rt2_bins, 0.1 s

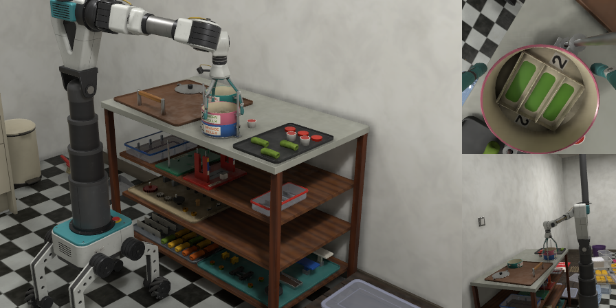R 410 -383 93, 0 1 -100, 100 2 0, 167, tips 0 -90 199, 78 45 200, -78 45 199. Base. Camera -1514 -2126 995, 69 61 -39, 66 -75 0

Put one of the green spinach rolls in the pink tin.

0 127 127 138 128 128 128 15 128 130 128 127 127 128 130 127 128 128 128 128
